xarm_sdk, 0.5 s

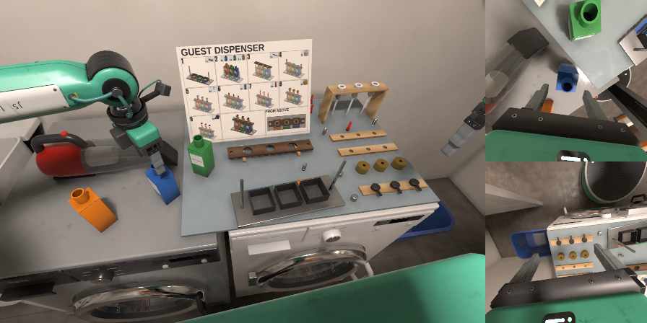R 351 -536 244, 0 0 -100, 0 100 0, 110. L 521 128 159, 0 0 -100, -82 -57 0, 70. Base. Camera 130 -17 567, 64 -13 -76, -20 -98 0
right.set_servo_cartesian([350.9, -536.4, 244.0, 179.9, -0.1, 180.0])
right.set_gripper_position(850)
left.set_servo_cartesian([521.4, 127.5, 159.0, -179.9, 0.1, -55.4])
left.set_gripper_position(541)
base.move(0.0, 0.0, 0.0)

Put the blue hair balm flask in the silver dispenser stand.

right.set_servo_cartesian([351.0, -536.5, 243.9, 180.0, 0.0, 180.0])
left.set_servo_cartesian([520.1, 126.3, 113.3, -179.9, 0.2, -53.4])
